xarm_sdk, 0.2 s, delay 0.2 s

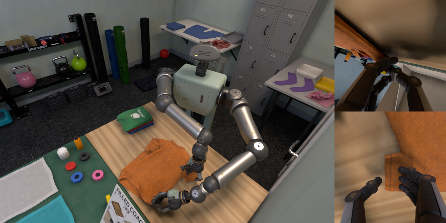R 482 196 835, 1 0 -100, -56 -83 -1, 38, tips 0 -28 145, 23 27 146, 0 27 147, -23 27 147. L 732 94 840, 39 -75 -53, 77 59 -26, 0, tips 0 0 142, 23 8 143, 0 -15 151, -23 8 143. Base. Camera 1074 320 1824, -66 -35 -66, -50 87 3
right.set_servo_cartesian([481.6, 196.1, 834.9, -179.7, -0.7, -33.8])
right.set_gripper_position(253)
right.move_thumb(0.0, -28.4, 144.7)
right.move_index(23.0, 26.6, 146.3)
right.move_middle(0.0, 26.9, 146.7)
right.move_ring(-23.0, 26.8, 146.6)
left.set_servo_cartesian([731.8, 94.4, 840.1, -154.0, 53.5, 149.0])
left.set_gripper_position(0)
left.move_thumb(0.0, 0.5, 142.5)
left.move_index(23.0, 7.6, 143.2)
left.move_middle(0.0, -14.7, 150.7)
left.move_ring(-23.0, 7.7, 143.2)
base.move(0.0, 0.0, 0.0)

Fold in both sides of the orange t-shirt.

right.set_servo_cartesian([480.8, 195.9, 831.8, -179.6, -0.7, -33.7])
right.set_gripper_position(258)
right.move_thumb(0.0, -28.8, 144.8)
right.move_index(23.0, 27.1, 146.2)
right.move_middle(0.0, 27.2, 146.7)
right.move_ring(-23.0, 27.2, 146.7)
left.set_servo_cartesian([731.7, 94.5, 840.2, -154.0, 53.5, 149.0])
left.move_thumb(0.0, -7.2, 137.5)
left.move_index(23.0, 7.7, 143.2)
left.move_middle(0.0, 5.2, 142.7)
left.move_ring(-23.0, 7.8, 143.2)
base.move(0.2, 0.0, 0.0)
